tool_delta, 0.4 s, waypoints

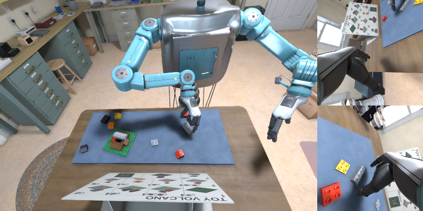R 91 622 444, -30 94 -16, 48 0 -88, 58, tips 15 -3 124, 15 96 125, 7 43 74. L 419 529 328, 20 94 -28, 81 0 58, 96, tips 15 12 123, 21 -106 124, 4 -106 125. Base. Camera 685, -6 73 68, 100 9 0

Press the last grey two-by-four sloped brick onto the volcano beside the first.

R503502510500500500492t500506500i500495500m500500500 L500500500 B500499500
